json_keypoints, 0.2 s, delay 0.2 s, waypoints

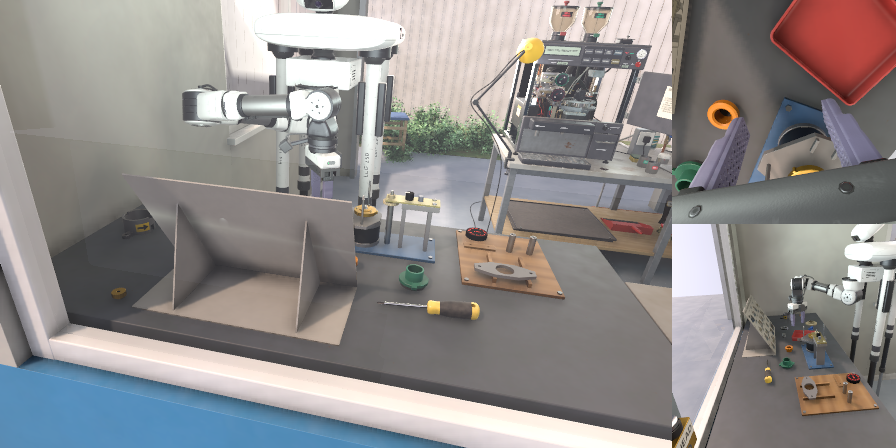R 596 113 142, 0 1 -100, -82 -57 0, 64. Base. Camera 1501 337 517, -89 -18 -43, -22 97 4
{"arm": {"points": [596.2, 111.9, 262.1, 630.8, 136.7, 142.3, 561.6, 88.3, 142.0]}, "base": [0.0, 0.0, 0.000]}

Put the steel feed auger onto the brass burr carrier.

{"arm": {"points": [637.0, 58.5, 234.5, 654.2, 81.8, 114.6, 619.6, 36.0, 114.5]}, "base": [-0.1, 0.1, 0.000]}
